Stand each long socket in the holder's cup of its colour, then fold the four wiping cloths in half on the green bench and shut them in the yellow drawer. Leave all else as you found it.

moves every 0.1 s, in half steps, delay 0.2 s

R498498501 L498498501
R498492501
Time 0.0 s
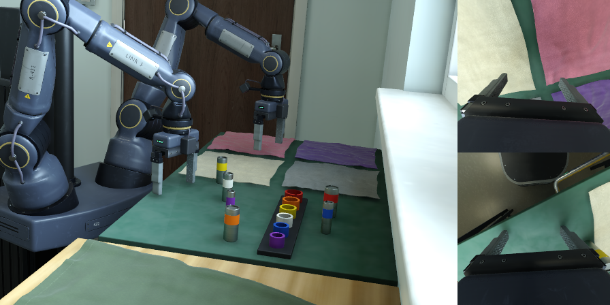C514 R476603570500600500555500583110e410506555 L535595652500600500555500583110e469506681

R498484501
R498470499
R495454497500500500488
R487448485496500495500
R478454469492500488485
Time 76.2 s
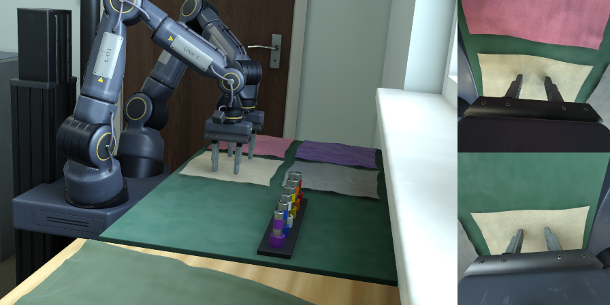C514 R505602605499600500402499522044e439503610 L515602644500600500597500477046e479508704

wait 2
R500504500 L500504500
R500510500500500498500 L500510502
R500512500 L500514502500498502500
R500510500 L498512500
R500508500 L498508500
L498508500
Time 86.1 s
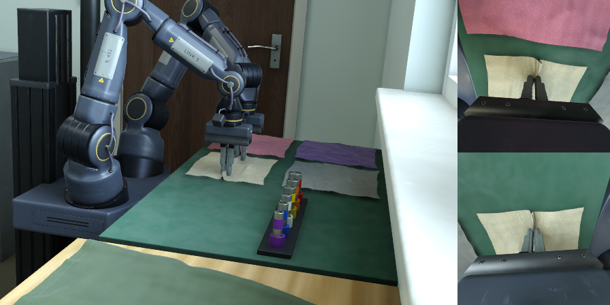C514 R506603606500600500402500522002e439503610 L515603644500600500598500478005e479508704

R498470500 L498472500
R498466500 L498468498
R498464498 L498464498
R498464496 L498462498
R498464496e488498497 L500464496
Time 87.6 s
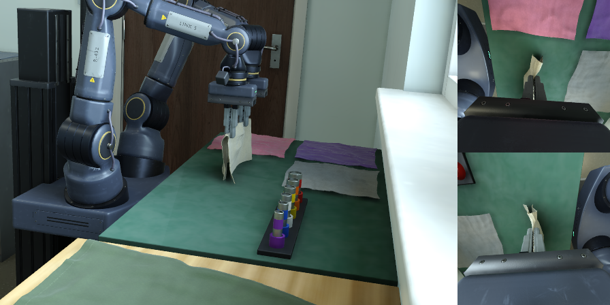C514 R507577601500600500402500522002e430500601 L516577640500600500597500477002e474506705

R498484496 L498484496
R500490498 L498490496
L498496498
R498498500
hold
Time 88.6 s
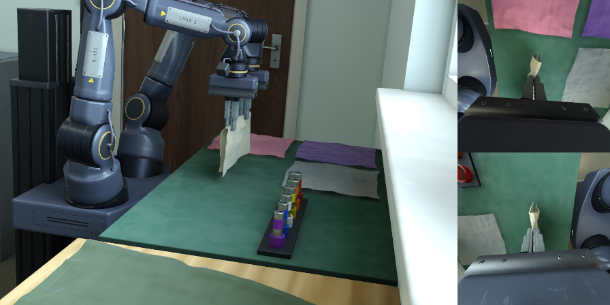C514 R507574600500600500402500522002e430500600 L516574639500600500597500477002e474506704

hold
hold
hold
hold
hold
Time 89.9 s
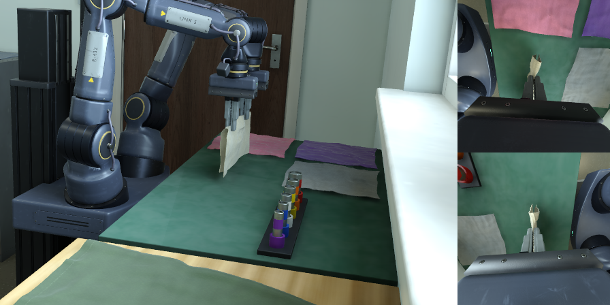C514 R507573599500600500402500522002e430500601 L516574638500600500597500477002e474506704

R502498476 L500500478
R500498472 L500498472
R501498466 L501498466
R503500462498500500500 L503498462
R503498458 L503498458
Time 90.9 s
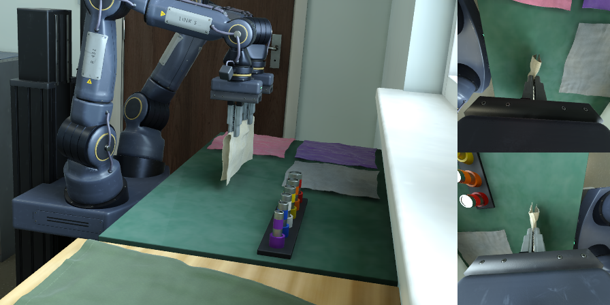C514 R509573580500600500402500522002e433500594 L518573619500600500597500477002e484509689

R504498450 L504498452
R504498450 L504498450500498498500
R504498452 L504500452
R502498450 L502500450
R504498452 L504498452
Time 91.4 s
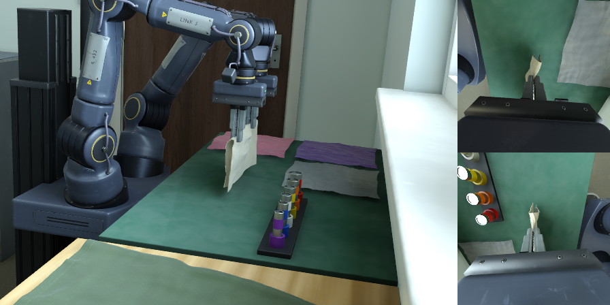C514 R510573567500600500402500522002e437500591 L519573606500600500598500478002e488513677

R504498452 L504498452
R504498452e524506496 L504498452
R502498452 L504498452
R502498452 L504498452
R502500452 L502500452
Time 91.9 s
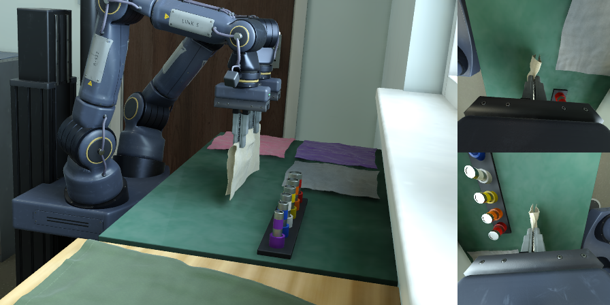C514 R512573554500600500402500522002e442502588 L521573593500600500598500478002e490519665

R497504456498502498500 L497504456498500498500
R493508457498502494500 L491510457498500496500
R485514463497500492500 L485514465499500492500
R478518470497500490500 L478520472497500490500
R471522486495500486500 L473522484495500486500
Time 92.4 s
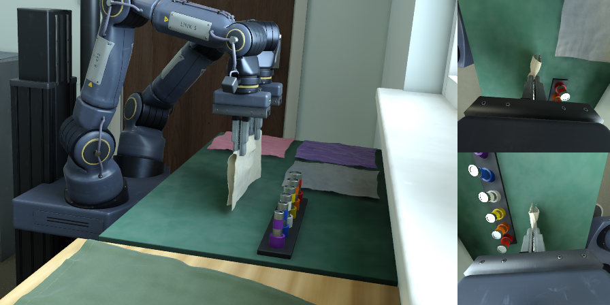C514 R511575541503600499403503523002e443503583 L520575581503600500598497478002e489524653

R468522497495500484500e435490483 L468524496495500482500
R465524505495500482500 L465524505496500480500
R463524507495500482500 L463524511495500482500
R463524509495500484500 L465524511495500484500
R465524511497500488500e392544373 L465522509497500488500
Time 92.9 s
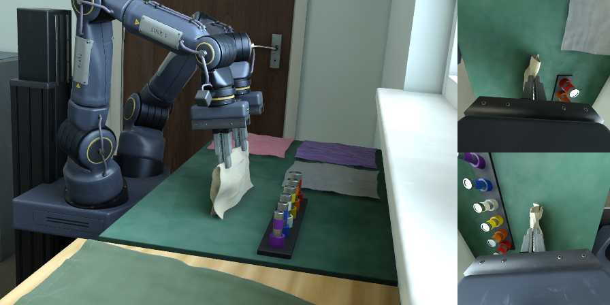C514 R502582540518598495404519522002e424501576 L512582579518598496596481479002e483517657

R467524511497500490500 L465520509497500490500
R463520509497500488500 L463522511497500488500
R461518509497500486500 L461522511497500486500
R461520509497500486500 L461522511497500488500
R461524511497500488500 L461524511497500488500
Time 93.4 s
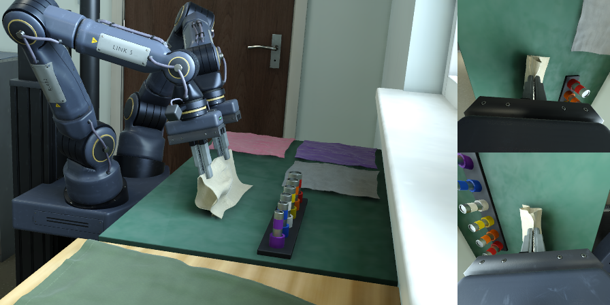C514 R493588542530595493407530522002e400515549 L502588581530595493593469479002e477512661

R459524511497500488500 L461522511497500486500
R461522511495500488500 L461522511497500486500
R461522511495500486500 L459522511497500488500
R463520511497500488500e440544495 L463522511497500490500
R465518509499500490500 L465520509499500490500
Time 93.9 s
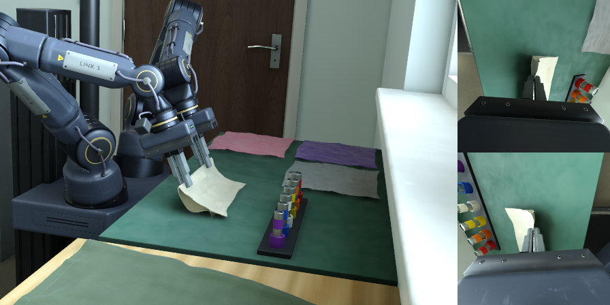C514 R483595544541591490412542520002e383525545 L492595584541591491588458480002e469509661

R471516508499500492500 L471516508499500490500
R473516506499500492500 L475514508499500492500
R479512506499500492500 L479512506499500492500
R483508507498500494500 L482510505498500494500
R486506505498500496500 L486506505498500496500
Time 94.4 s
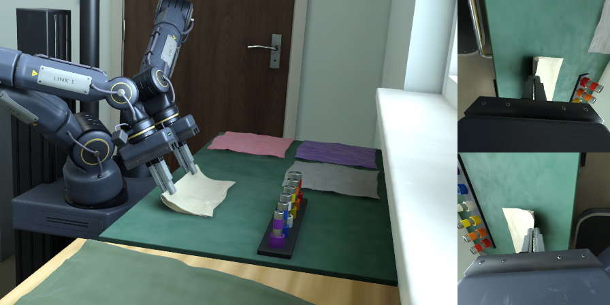C514 R476599546549587489416550520002e370534546 L485599585549587489585450481002e463508658

R490504503 L490504505498500498500
R494504502 L494502504
R498500502 L498500502500500498500
hold
R500498502
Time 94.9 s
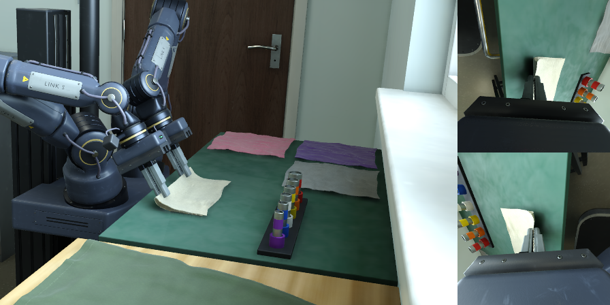C514 R473601547550586488417552520002e367537547 L482601586551585489583448481002e461508658

hold
R500498502498500498500
hold
L502500502
hold
hold
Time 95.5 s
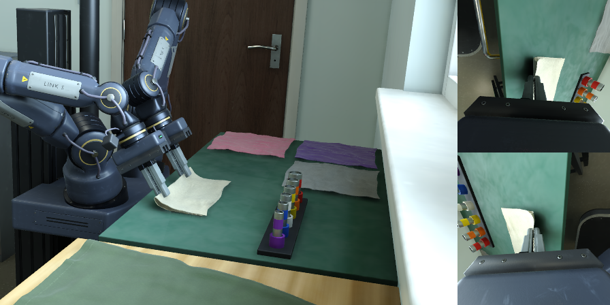C514 R473601547551585488417553519002e367537548 L482601586551585489583448481002e461508658

hold
R500500502500500500516 L500498502500500500516
hold
hold
hold
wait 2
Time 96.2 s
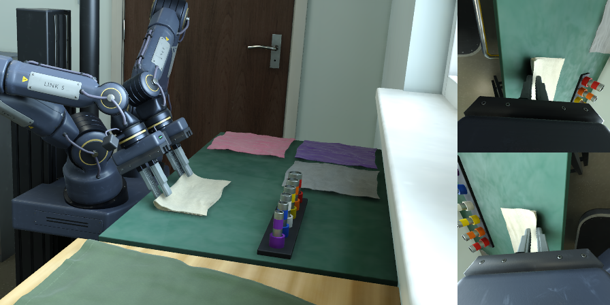C514 R473601547551585488417553519018e367537547 L483601586551585489583448481018e461508658

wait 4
R500498502
hold
R502498502
hold
hold
R498498502
R494494504500500502500 L496494504
R490488503502500502503 L490488505500500502503
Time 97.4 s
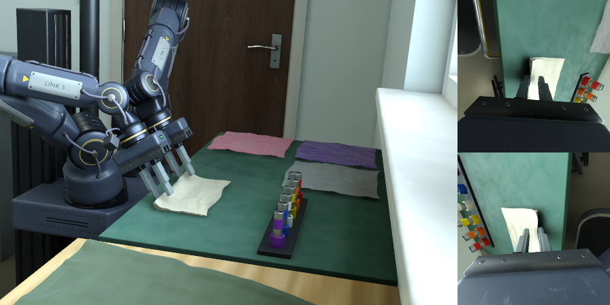C514 R474601547551585488417553519018e367537547 L483601586551585489583448481018e461508658

R486478505502500504500 L484480505500500504500
R483472507502500506504 L482474505500500506504
R485466511501500508500 L485466511501500508500
R493464513501498508503 L493462515503500510503
R516462521503498514500 L514462523503500512500
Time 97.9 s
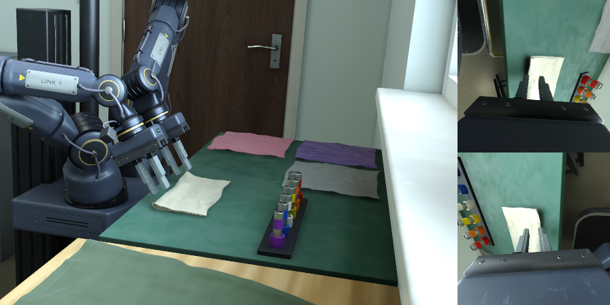C514 R470596548548587489415549520022e365539548 L479596587548587489585450481022e461506662

R538464529505500518503 L536464529503500516503
R551464536504500520500 L553464534504500520500
R553466536505500518503 L555466534504500520503
R559472537505500516500 L559472537505500518500
R561480539503500514500 L559482539503500514500
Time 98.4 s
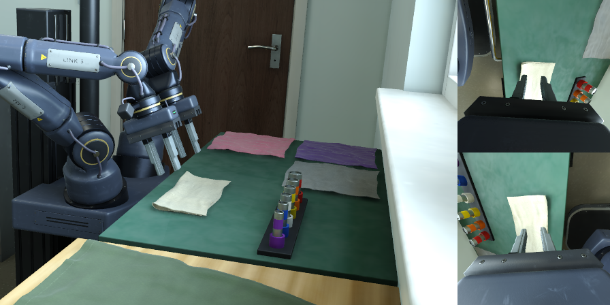C514 R478586554535593492409536521032e383523548 L487587593535593492591464479031e468505673

R561488541503500512500 L561490541503500510500
R563494543501500508504 L563496543503500508504
R563498543502500506500 L565498545501500508500
R563500543501500508500 L565498545501500508500
R565498545503500508500 L565498545501500508500
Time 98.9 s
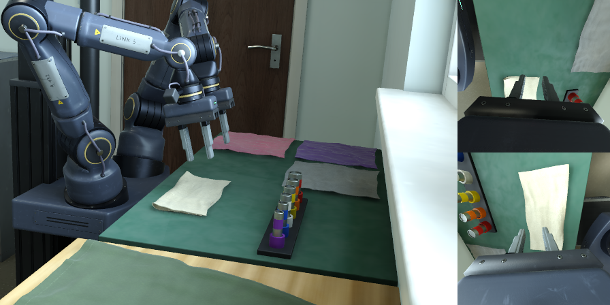C514 R494583565524597494405524522035e407507559 L503583604524597495594475478035e475506682

R565498545503500508504 L563498543501500508504
R563498543502500506500 L563498543501500508500
R563498543502500506500 L563498543501500508500
R563498543501500508500e579498562 L563500543501498508500
R563500543501500508504e580504558 L563500543504500506504
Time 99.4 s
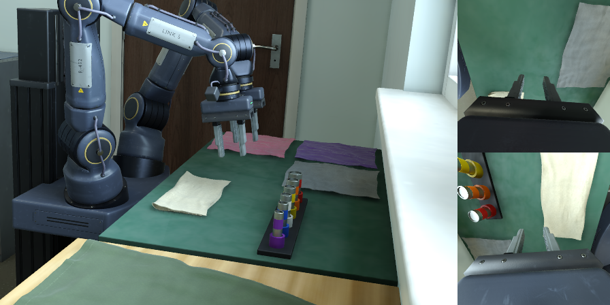C514 R512583576516599496404516522039e430501576 L521583615516599496596484478039e481508688

R563500543502500506500e576510550 L563500543504500506500
R563498541504500506500e577518544 L565498543501500508500
R563498541503500508500 L563500541501500508500
R563500537501500508500 L563500537503500508500
R566506527502500506500 L566506527
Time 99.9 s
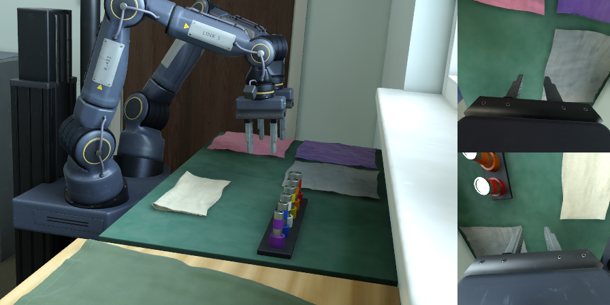C514 R529583587508600498403508523043e451505590 L538583626508600497597491478043e488512690

R569512517502500504503 L569512517502500504503
R572518506502500502500 L572518506
R574522500502500502500 L574522500500500502500
R572522498502500502500 L572522498500500502500
R572522498500500502500 L572522498502500502500
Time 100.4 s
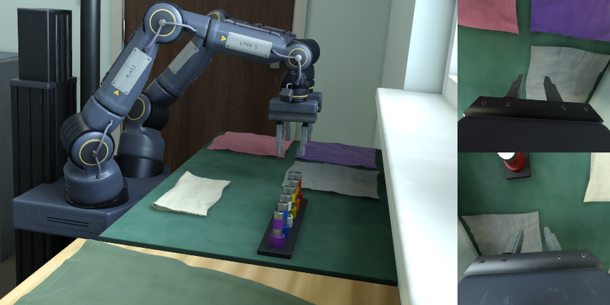C514 R548586592503600499403503523046e471516595 L557586631503600499597496478046e499521685

R570522497500500502500 L570522497502500502500
R566522497 L566522497500498502500
R548526498 L548526498500498502500
R530532498502500500500 L528532498
R514534499 L512534499
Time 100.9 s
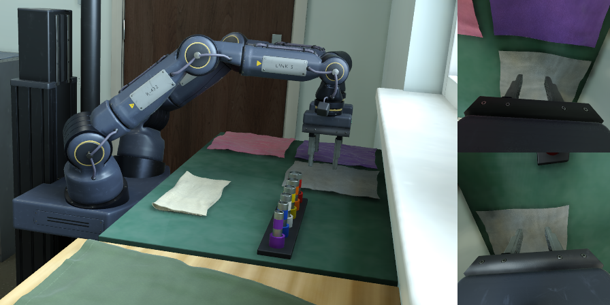C514 R567593592500600500403500522046e489534595 L576593631500600500598500478046e511537674

R504534500500500500500 L504532500
R498524502 L500526502
R498518502 L498518502
R498508500 L498508500
hold
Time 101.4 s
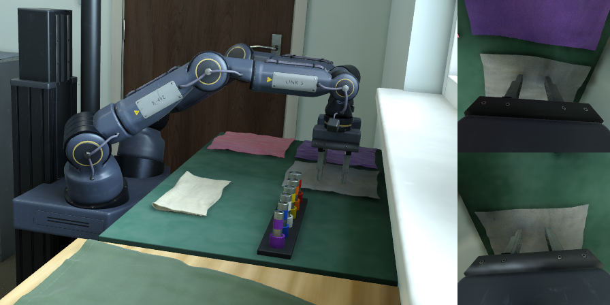C514 R570601591499600500403499522046e492538595 L579601631500600500598500478046e513540674

hold
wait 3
R496498500 L496498500
hold
R496498500 L496498500
hold
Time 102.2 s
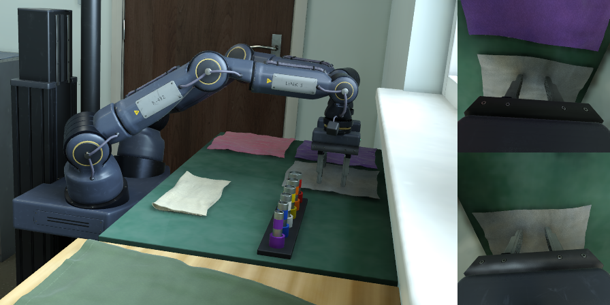C514 R570602591500600500403499522046e491537595 L579602631500600500598500478046e513540674

hold
L498500500
R498506500 L500506500500502500500
R496512500 L500512498
R496516500 L500514498
R496512502500500498500 L498512500
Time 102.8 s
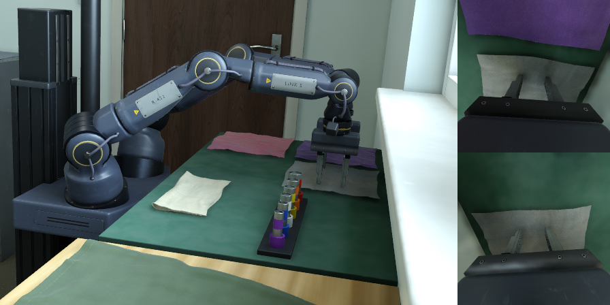C514 R569603591499600500403499522046e491537595 L579603630500600500597500478046e513540674

R498508502 L498510502500500500497
R498510502500500500497 L498510500502500500496
R498508502 L498508500502500500509
hold
R498506502500500500496 L498506500
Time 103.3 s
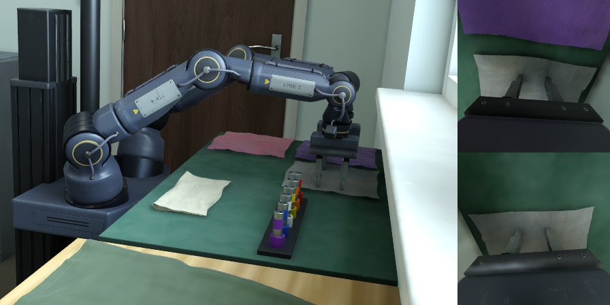C514 R569604591500600500403500522046e491537595 L579604630500600500597500478046e514541674

L500506500500500500497
R500506500500500500497
hold
R498504500
hold
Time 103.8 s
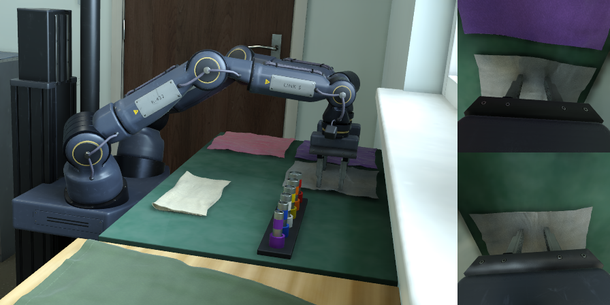C514 R569604591500600500402500522041e491537595 L579604630500600500597500478044e514541673

L498504502
R498506500500500500495 L498504502500500500494
hold
R498504500500500500493 L498506500500500500494
hold
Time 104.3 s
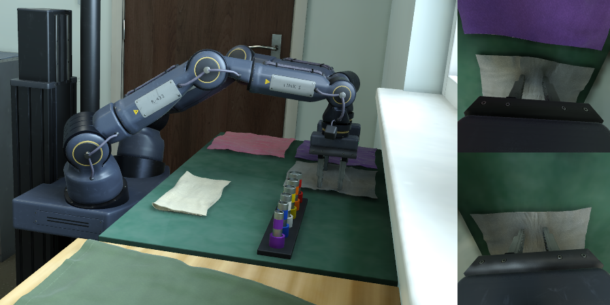C514 R569604591500600500402500522037e491537595 L579604630500600500597500478036e514541674

R500504500500500500494 L498506500500500500494
R500506500
R498506500500500500495 L498506500500500500494
hold
R498506500500500500493 L498506500500502500494
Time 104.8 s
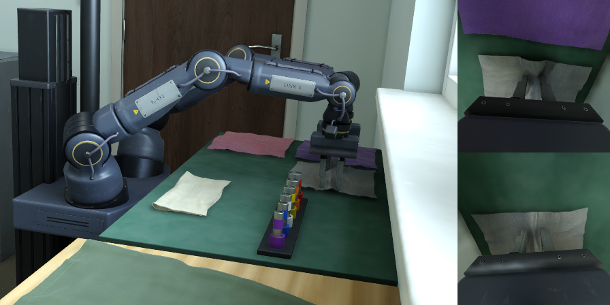C514 R569604591500600500402500522022e491537595 L579604630500600500597500478022e514541674

hold
R498504500500500500494 L500504502500500500493
hold
R498506500500500500496 L498506500500500500497
hold
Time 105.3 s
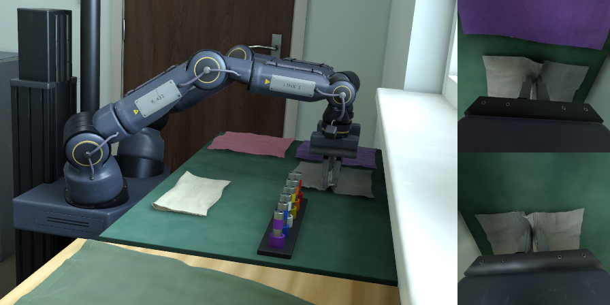C514 R569604591500600500402500522011e491537595 L579604630500600500597500477010e514541674

hold
L498506500502500500495
hold
R498504500
hold
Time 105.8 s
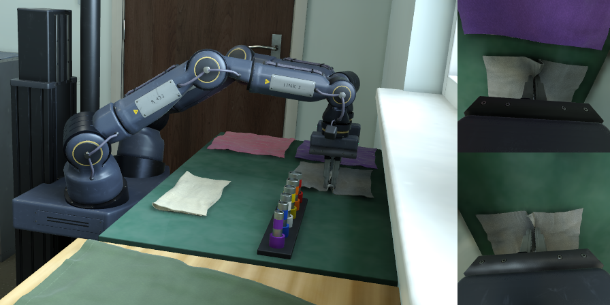C514 R569604591500600500402500522006e491537595 L579604630500600500597500477002e514541673

R498506500
hold
hold
hold
hold
hold
hold
hold
R498504500
hold
R498506500
hold
hold
hold
hold
hold
hold
hold
hold
hold
hold
hold
R498504500
hold
R498506500
hold
hold
hold
hold
hold
hold
hold
hold
hold
hold
hold
R498504500
hold
R498506500
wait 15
R498504500
R498500500 L498502502
R498494500 L498496502
R498484500500500498495 L496486502498500498500
R496474500 L494476502
R496466502498500496500 L494466502
R496466502 L494466502500500498500
R494466502498502498500 L492464503500498496500
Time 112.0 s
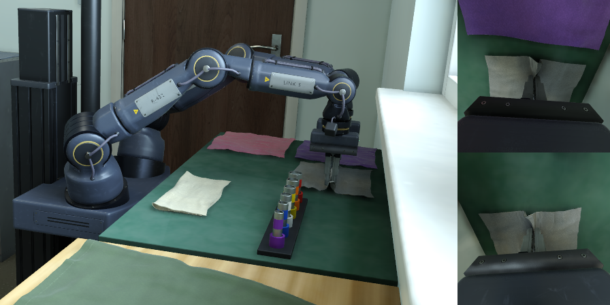C514 R569600591501600500402501522002e490535595 L578601630501600499597499477002e512539674

R490466501498502496500 L488466503498498496500
R488466503 L486466503498500496500
R486466503500500496500 L484468505
R484468503500500496500 L486468505500500496500
R482468503498500496500 L484468505498500496500
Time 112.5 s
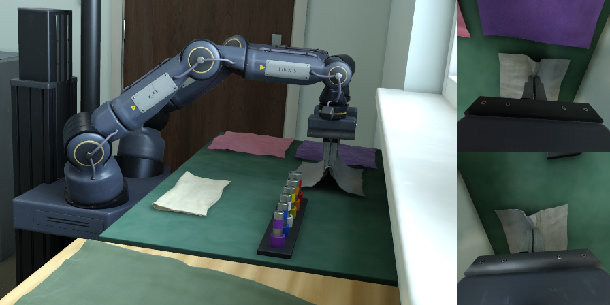C514 R567592592504600499403504523002e486529595 L576592631504600499597496478002e509533677

R484468505 L482466505498500496500
R484468505498500496500 L484468505
R484468503 L484470505500500496500
R482468503500500496500 L484470505500500496500
R482468505500500496500 L482466505498500496500
